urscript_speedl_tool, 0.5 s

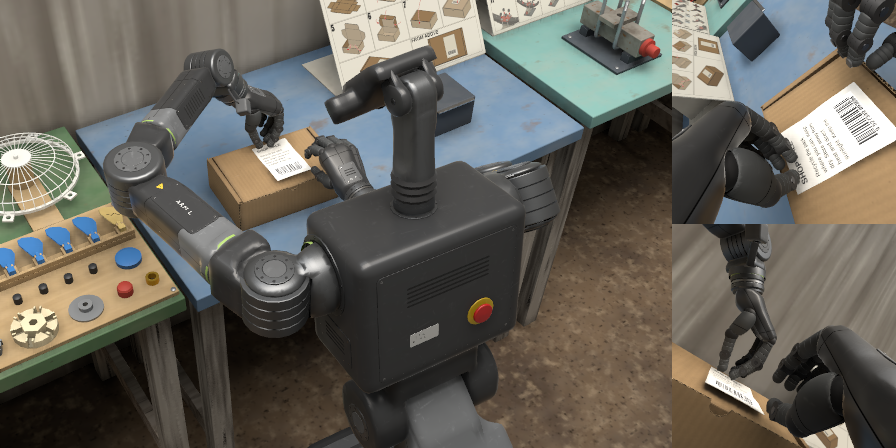R -6 1096 1304, -43 51 74, -26 -86 44, 16, tips 15 31 124, 21 62 125, 4 62 125, -13 63 122, -28 65 109. L -107 1120 1394, -2 100 -1, -86 -2 -51, 6, tips 15 -36 124, 21 -57 125, 4 -58 125, -12 -58 122, -27 -60 109. Base. Camera 1211, 2 69 72, 100 -3 0

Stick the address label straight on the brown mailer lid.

speedl(in_tool([-0.122, -0.005, 0.030, -0.18, -0.03, 0.01]), a=5) # right
rq_move(212) # right
set_thumb([0.000, 0.000, 0.000]) # right
set_index([0.000, 0.000, 0.000]) # right
set_middle([0.000, 0.000, 0.000]) # right
set_ring([0.000, 0.000, 0.000]) # right
set_little([0.000, 0.000, 0.000]) # right
speedl(in_tool([0.000, -0.002, 0.000, 0.00, 0.00, 0.00]), a=5) # left
rq_move(233) # left
set_thumb([0.000, 0.000, 0.000]) # left
set_index([0.000, 0.000, 0.000]) # left
set_middle([0.000, 0.000, 0.000]) # left
set_ring([0.000, 0.000, 0.000]) # left
set_little([0.000, 0.000, 0.000]) # left
set_base([0.000, 0.000, 0.000])
